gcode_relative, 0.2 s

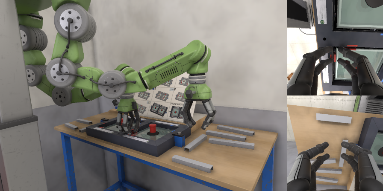R 340 -508 121, 0 0 -100, -12 99 0, 32, tips 18 -24 147, 18 24 146, -18 24 147, -18 -24 147. L 288 -202 59, 0 0 -100, 100 0 0, 13, tips 18 15 146, 18 -15 146, -18 -14 146, -18 15 146. Base. Camera -318 -818 351, 75 64 -16, 64 -76 -7

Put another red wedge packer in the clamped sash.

T1 G91 G1 X0.0 Y0.0 Z0.0 A0.0 B0.0 C0.0 S31.3
T2 G91 G1 X0.0 Y-0.4 Z2.2 A0.0 B0.0 C0.0 S14.4
